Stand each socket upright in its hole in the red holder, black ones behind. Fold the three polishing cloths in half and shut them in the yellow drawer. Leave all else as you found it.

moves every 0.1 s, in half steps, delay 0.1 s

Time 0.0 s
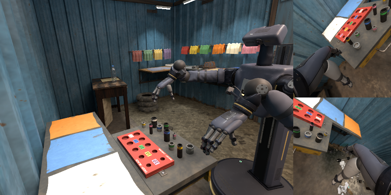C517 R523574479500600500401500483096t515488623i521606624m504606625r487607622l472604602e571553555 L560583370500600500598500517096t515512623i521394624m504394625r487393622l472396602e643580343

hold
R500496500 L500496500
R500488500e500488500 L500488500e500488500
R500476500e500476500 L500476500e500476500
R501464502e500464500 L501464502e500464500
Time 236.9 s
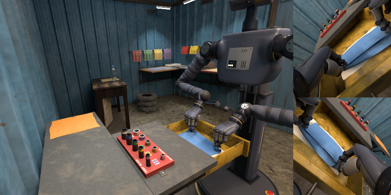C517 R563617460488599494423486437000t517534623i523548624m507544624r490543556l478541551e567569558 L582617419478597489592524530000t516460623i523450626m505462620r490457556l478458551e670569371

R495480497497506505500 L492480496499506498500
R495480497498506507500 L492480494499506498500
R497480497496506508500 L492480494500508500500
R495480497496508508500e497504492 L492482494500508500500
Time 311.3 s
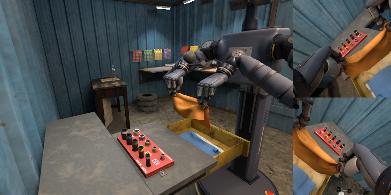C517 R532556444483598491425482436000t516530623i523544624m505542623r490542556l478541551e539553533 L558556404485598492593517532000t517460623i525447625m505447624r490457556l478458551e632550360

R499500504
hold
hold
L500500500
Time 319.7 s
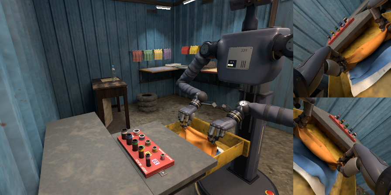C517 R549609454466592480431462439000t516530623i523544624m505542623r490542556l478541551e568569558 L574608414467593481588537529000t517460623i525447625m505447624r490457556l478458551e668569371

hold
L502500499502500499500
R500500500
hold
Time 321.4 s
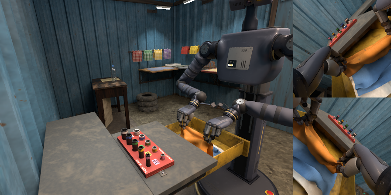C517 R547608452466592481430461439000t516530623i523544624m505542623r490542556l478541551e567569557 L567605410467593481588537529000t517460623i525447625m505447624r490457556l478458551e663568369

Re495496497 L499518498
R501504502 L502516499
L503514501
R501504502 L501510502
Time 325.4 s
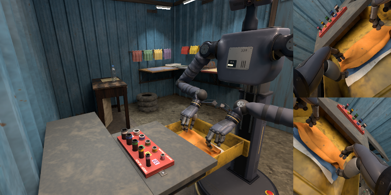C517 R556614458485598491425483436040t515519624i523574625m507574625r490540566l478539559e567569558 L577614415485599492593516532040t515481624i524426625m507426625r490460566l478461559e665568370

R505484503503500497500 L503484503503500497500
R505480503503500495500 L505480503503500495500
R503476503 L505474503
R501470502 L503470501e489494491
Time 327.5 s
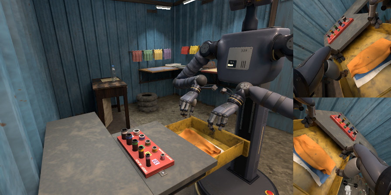C517 R554591458485598491425482436040t515519624i523574625m507574625r490540566l478539559e561565556 L579593417482598491592520533031t515476624i524431626m507430625r490460566l478461559e660567368

R458486518498502501500 L520510527494496519500t500496500
R456486519496504501500 L522510528494494521500t500497499i500503499e523518524
R455488517 L523510530492494522500t501488497i499507498m500506498r500500498l501500498e523518526
R456488519498502501500 L523510530492494522500t500498500i500502500m500501500r499500500l501500500e524518528
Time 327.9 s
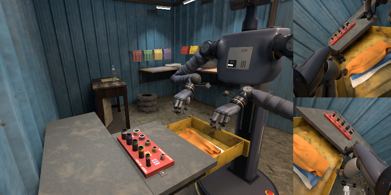C517 R545589462484598489424481438040t515519624i523574625m507574625r490540566l478539559e557558562 L582595422469594486587534535023t515473624i524435625m507434625r490460566l478461559e666571373

R456486521496502501500 L523510530494494521500t500493499i499503500m500504499r500500499l500500499
R459486522496504501500 L526512533494494519500t499505502i500496501m500497501r500500501l500500501
R458488527 L527510537492496520500r500500501
R460488530498502501500 L531510542491494518500
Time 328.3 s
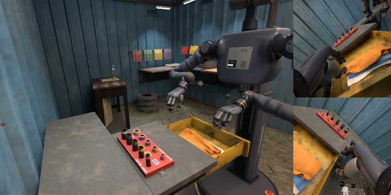C517 R536586466483598488423479440040t515519624i523574625m507574625r490540566l478539559e555551568 L587596429456587479579548537014t515466623i523438625m507437624r490460565l479461559e671575379

R460488532499502503500 L534510544491494518500
R461488534499502503500 L535510547491494518500e511522545
R462488536499502503500 L534510545491494518500e506520544
R462490536499504503500 L532510546491494516500e507518546
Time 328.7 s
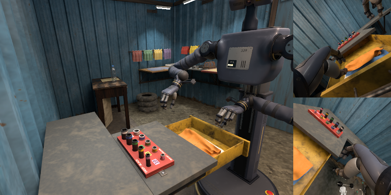C517 R527583473482597487422478441040t515519624i523574625m507574625r490540566l478539559e555541575 L593598438446579472570561537021t515471625i523435625m507435625r490460566l479461559e675579388

R462490536 L532512544492494515500
R465492533498502501500 L530518538495496510500
R470492531496502501500 L528522533497498505500e523508537
R474494530 L525526530e533504535
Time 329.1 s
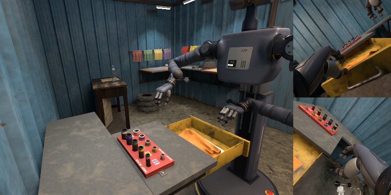C517 R519581481481597487421476443040t515519624i523574625m507574625r490540566l478539559e556530582 L600600447439571465562570536021t515471625i523435625m507435625r490460566l479461559e677582398

R474494530 L524530528
R474496530501502502500 L524532528
R476498529 L523532524
R479498526 L515526518
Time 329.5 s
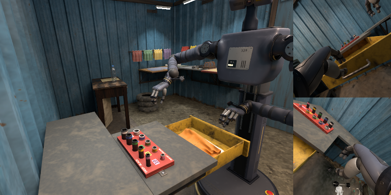C517 R514580487479597486421475444040t515519624i523574625m507574625r490540566l478539559e557521586 L605607453438570465561571535021t515471625i523435625m507435625r490460566l479461559e682583404

R484496520498500501500 L505520509
R489498512 L496518499
R492498507 L489518493
R494500506 L484518491
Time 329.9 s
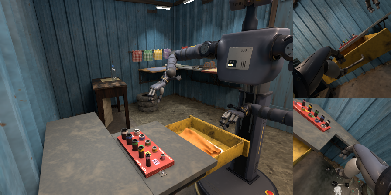C517 R510580491479597485421474445040t515519624i523574625m507574625r490540566l478539559e558515587 L607612455438571465561571535021t515471625i523435625m507435625r490460566l479461559e682584407

R496500506 L484518491
R496500506 L486516490
R496498506 L487516492
R496498506 L487516492
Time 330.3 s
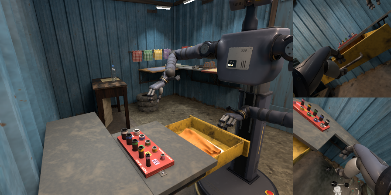C517 R509580493479597485421474445040t515519624i523574625m507574625r490540566l478539559e558514588 L604615453439571465561571535021t515471625i523435625m507435625r490460566l479461559e680584406

R497500503 L489512493
R497500503 L494506496
hold
R500500500
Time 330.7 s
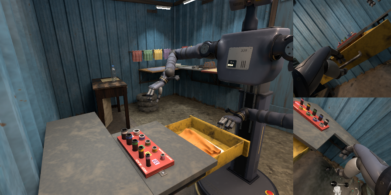C517 R508580494479597485421474445040t515519624i523574625m507574625r490540566l478539559e558513588 L602618452439571465561571535021t515471625i523435625m507435625r490460566l479461559e679584406

hold
Lt500495500i500504500m500504500
Lt500494500
Lt500494500i500505500m500505500
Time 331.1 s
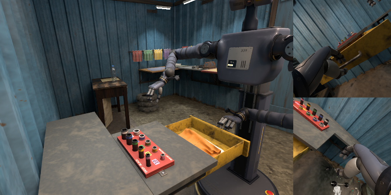C517 R508580494479597485421474445040t515519624i523574625m507574625r490540566l478539559e558513588 L601618452439571465561571535020t515471625i523436625m507435625r490460566l479461559e679584406

Lt500495500i500505500m500505500
Lt500500499i500505500m500505500
Lt500500499i500505500m500505500
Li500505500m500505500
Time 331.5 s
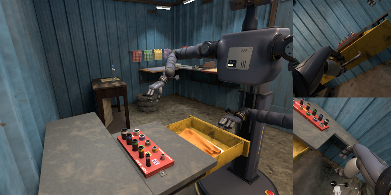C517 R508580494479597485421474445040t515519624i523574625m507574625r490540566l478539559e558513588 L602618452439571465561571535009t515466625i523442625m507442625r490460566l479461559e679584406

Li500505500m500505500
Lt500501500i500505500m500505500
Lt501492498i499503498m499502498r500500499
Lt502479493i498508496m499507495r500500497l500500498
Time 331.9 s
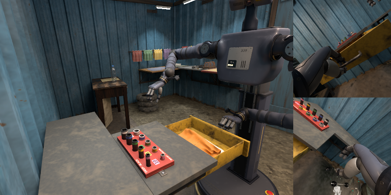C517 R508580494479597485421474445040t515519624i523574625m507574625r490540566l478539559e558513588 L601618452439571465561571535005t515467624i524447626m507447625r490460566l479461559e679584406

Lt504468486i497513493m499512492
Lt504469485i497514493m499513492r500500497l501500497
L501496502t504470485i496515493m498514492r500500497
Lt503470485l501499498
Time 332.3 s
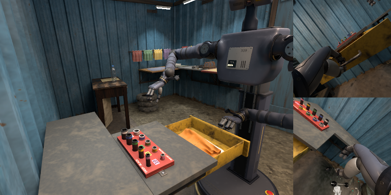C517 R508580494479597485421474445040t515519624i523574625m507574625r490540566l478539559e558513588 L601618452439571465561571535000t516462623i525449624m508449623r490460563l479461557e679584406

Lr500500497l501499498
Lm500512493l500500498
Lr500499497l500500498
L501494502
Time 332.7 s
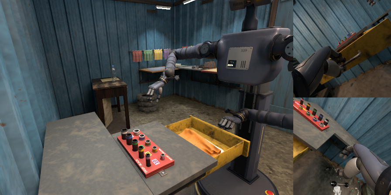C517 R508580494479597485421474445040t515519624i523574625m507574625r490540566l478539559e558513588 L601619452439571465561571536000t515462623i525450624m505451623r490460560l479460554e679584406

L496494499i494514493r500499498l500499498
L490494495
L482494491t504469485m498509495r500499498l500499498
L475492487
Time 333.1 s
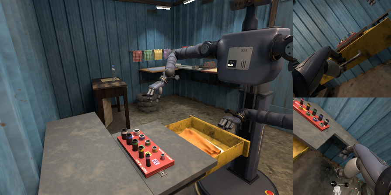C517 R508579494479597485421474445040t515519624i523574625m507574625r490540566l478539559e558513588 L600619451439571465561571536000t515462623i526452623m506453622r490459558l478459552e679584405

L469492483
L461492479t504468484i494511495m498506496r499498499
L454492477e473500482
L451492474
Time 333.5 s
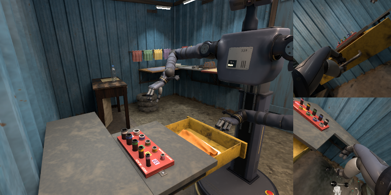C517 R508579494479597485421474445040t515519624i523574625m507574625r490540566l478539559e558513588 L595619448439571465561571536000t516463623i526453623m507453623r490458556l478459551e676584403

L449492473
L446492472
L446492472
L446492472i493512494
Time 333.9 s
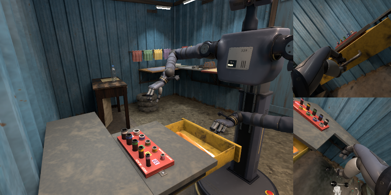C517 R508580494479597485421474445040t515519624i523574625m507574625r490540566l478539559e558513588 L584619442439571465561571536000t515463623i526452624m507453623r490457556l478459551e670584400

L446492472e469496483
L446492472e467496484
L446492472e470496485
L448492471i494512493m498505497e470496487
